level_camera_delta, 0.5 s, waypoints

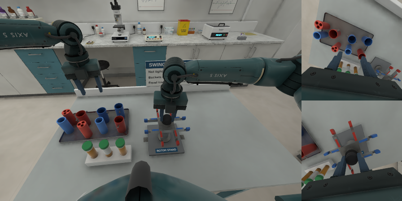R 66 361 295, 0 100 0, 100 0 -6, 33. L -244 285 380, 0 100 0, 96 0 28, 57. Base. Camera 521, 0 67 74, 100 0 0

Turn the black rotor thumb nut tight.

R500500500499638500498 L501500500500501500500 B500500500
